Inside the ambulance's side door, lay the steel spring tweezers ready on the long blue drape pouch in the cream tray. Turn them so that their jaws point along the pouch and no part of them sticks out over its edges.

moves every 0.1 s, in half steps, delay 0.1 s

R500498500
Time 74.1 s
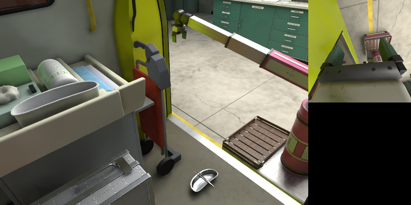C535 R539653680500600500580500560094e558612666

R505502488
R509510468
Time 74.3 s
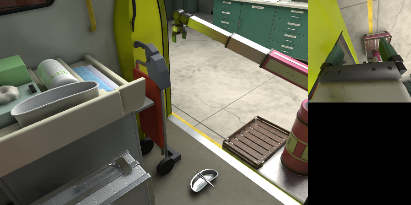C535 R539653679500600500580500560094e558612665

R517520443
R520526425500500500495
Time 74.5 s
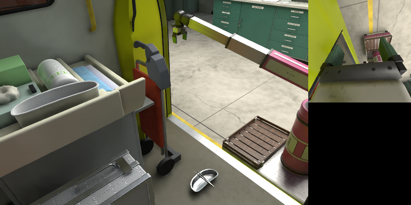C535 R540655674500600500580500560094e560614660

R524532412
R528536402
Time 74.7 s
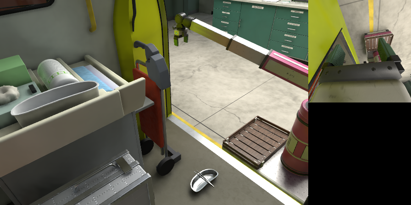C535 R543659665500600501580500560089e562617652

R530540395
R530540395500500500497
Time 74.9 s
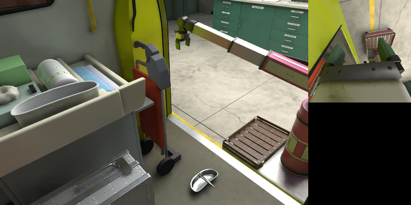C535 R546663655500600501580500560089e566621642

R527542394
R528544396
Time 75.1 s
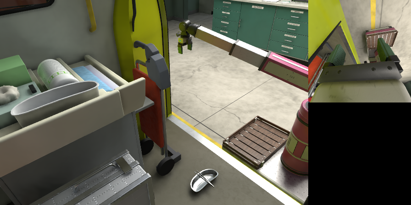C535 R548667644500600501580499560086e569625631

R526544397
R524544397498500501496
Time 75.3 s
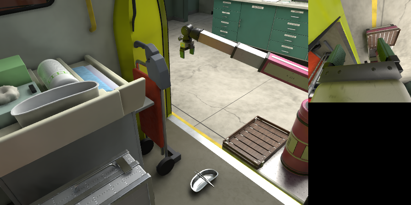C535 R551672634500600501580499560086e572630621

R522544396
R519546394
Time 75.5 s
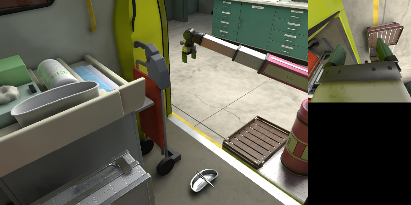C535 R553677623500600500580500560082e575634612

R515544395
R513544394500500500496
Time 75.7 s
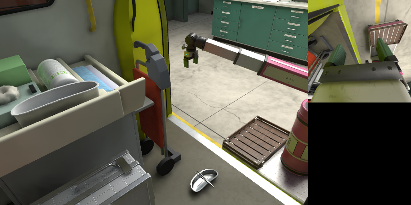C535 R555681612500600501580500560082e577639602

R508542393
R506540392
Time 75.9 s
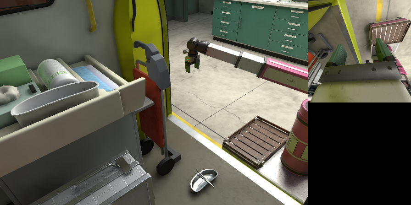C535 R556686601500600501580499560078e578643592

R503538391
R503538391498500501496
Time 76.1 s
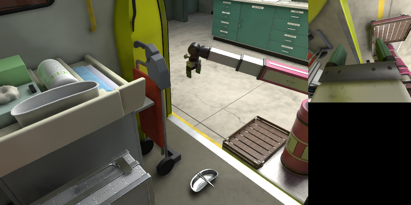C535 R556690590500600501580499560078e579647581

R501538391
R500538392
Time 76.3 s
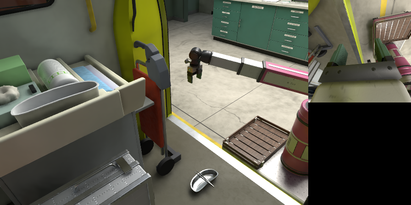C535 R556694579500600501580500560074e579650572

R497536390
R497536390499500502496
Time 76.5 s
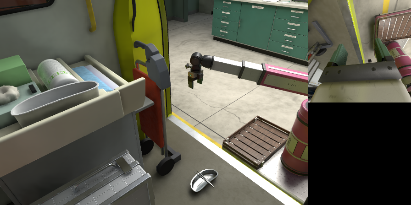C535 R555698568500600501580500560074e580654562

R499536390
R499534390
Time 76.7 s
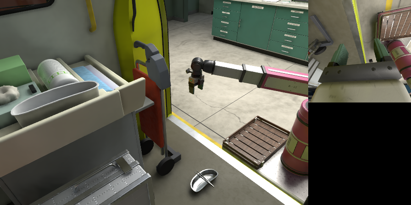C535 R555702556499600500580500560070e580657552

R497534390
R497534390500500500496
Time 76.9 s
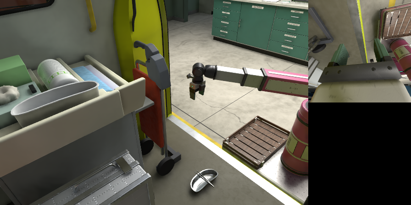C535 R555706545499600501580501560070e580661542

R497534390
R495532389
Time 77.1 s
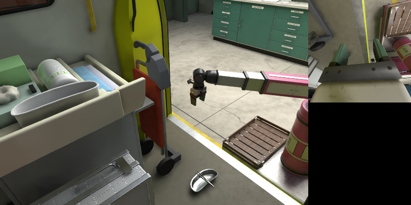C535 R554710534499600501580500560066e580664532

R495534391
R497534390498500501496
